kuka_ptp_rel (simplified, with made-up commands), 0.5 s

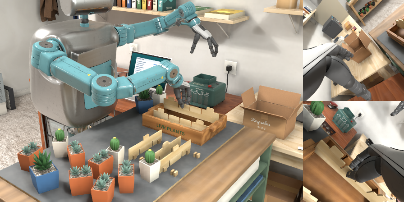R joints 79 4 -73 76 77 -58 -21, 505 128 92, 10 7 -99, 9 99 8, 0, tips 15 39 124, 21 54 125, 4 54 125. L joints 93 81 -60 114 80 -82 31, 468 400 264, 0 0 -100, -100 0 0, 96, tips 15 12 123, 21 -106 124, 4 -106 125. Torso joints 294. Base. Camera 1147 -1203 695, -48 79 -37, 85 52 1

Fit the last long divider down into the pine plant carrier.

R: PTP_REL {A1 -2.05, A2 0.08, A3 -2.46, A4 -1.35, A5 -0.57, A6 3.54, A7 -1.48}
L: PTP_REL {A1 -0.11, A2 0.02, A3 -0.08, A4 0.01, A5 -0.06, A6 0.14, A7 0.01}
